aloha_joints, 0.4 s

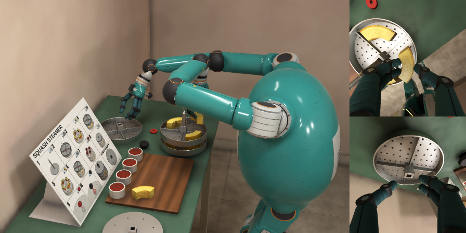R joints 83 34 -65 52 95 -56 -117, 680 -60 92, 32 47 -82, -83 56 0, 45, tips 0 -32 146, 12 31 147, -12 31 147. L joints 102 18 -74 92 -87 89 -30, 357 -108 138, 1 0 -100, -57 -82 -1, 24, tips 0 20 145, 12 -20 147, -12 -21 146. Torso joints 482. Base. Camera -160 1551 1097, 31 -82 -49, -93 -36 2
[1.783, 0.317, -1.297, 1.607, -1.518, 1.547, -0.527, 0.19, 0.000, 0.020, 0.145, 0.012, -0.020, 0.147, -0.012, -0.021, 0.146, 1.451, 0.592, -1.132, 0.902, 1.665, -0.976, -2.047, 0.36, 0.000, -0.032, 0.146, 0.012, 0.031, 0.147, -0.012, 0.031, 0.147, 0.482, 0.000, 0.000, 0.000]

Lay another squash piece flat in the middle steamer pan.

[1.770, 0.314, -1.308, 1.611, -1.536, 1.531, -0.523, 0.07, 0.000, 0.010, 0.142, 0.012, -0.012, 0.144, -0.012, -0.014, 0.144, 1.451, 0.592, -1.131, 0.902, 1.666, -0.976, -2.048, 0.36, 0.000, -0.032, 0.146, 0.012, 0.031, 0.147, -0.012, 0.032, 0.147, 0.482, 0.000, 0.000, 0.000]
